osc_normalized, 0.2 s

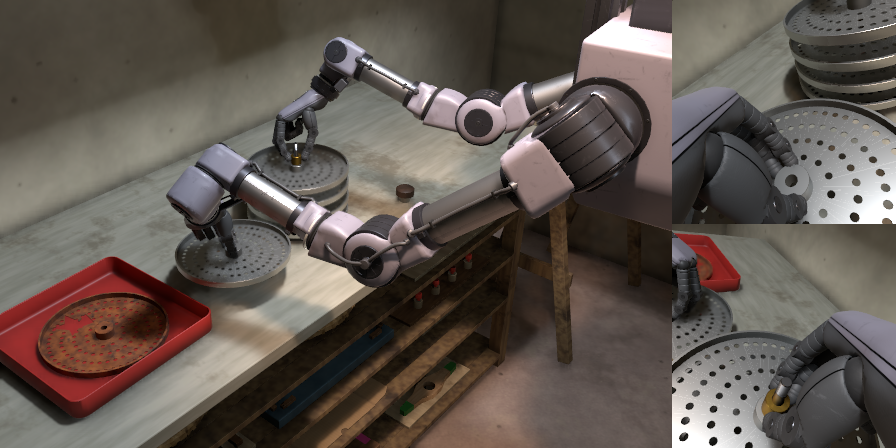R 686 -1 152, -18 27 -95, 81 59 1, 17, tips 15 30 124, 22 63 126, 5 60 124, -12 43 56, -28 40 51. L 650 249 73, -15 -25 -96, -81 58 -3, 22, tips 14 -25 124, 22 -62 126, 5 -61 124, -12 -41 57, -27 -39 53. Base. Camera -219 1122 866, 50 -69 -52, -82 -58 -1

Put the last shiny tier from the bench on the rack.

[-0.001, -0.001, 0.011, 0.000, 0.000, 0.000, 0.58, 0.000, -0.019, 0.000, 0.000, 0.018, 0.001, 0.000, 0.021, 0.001, 0.000, 0.000, 0.000, 0.000, 0.000, 0.000, -0.001, -0.005, 0.278, 0.000, 0.000, 0.000, 0.84, 0.000, -0.037, -0.012, 0.000, 0.012, -0.006, 0.000, 0.018, -0.006, 0.000, 0.000, 0.000, -0.001, -0.005, -0.011, 0.000, 0.000, 0.000]
